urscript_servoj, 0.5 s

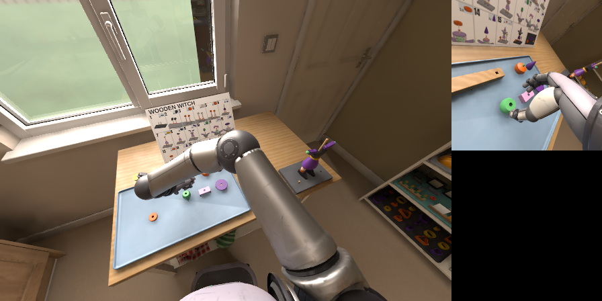R joints 107 -15 56 85 -93 -84 153, 444 124 91, 8 6 -99, 59 -81 0, 50, tips 13 8 105, 20 71 105, 6 70 105, -8 34 55. Torso joints 768. Base. Head -7 49. Camera 129 -10 658, 66 -8 -75, -13 -99 0
servoj([1.8656, -0.2662, 0.9840, 1.4884, -1.6175, -1.4632, 2.6773])
rq_move(96)
set_thumb([0.013, 0.008, 0.105])
set_index([0.020, 0.071, 0.105])
set_middle([0.006, 0.070, 0.105])
set_ring([-0.008, 0.034, 0.055])
set_torso([0.768])
set_base([0.000, 0.000, 0.0000])
set_head([-0.1285, 0.8484])

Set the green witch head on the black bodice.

servoj([1.6949, -0.2704, 0.9633, 1.4320, -1.7572, -1.4775, 2.7156])
rq_move(97)
set_torso([0.769])
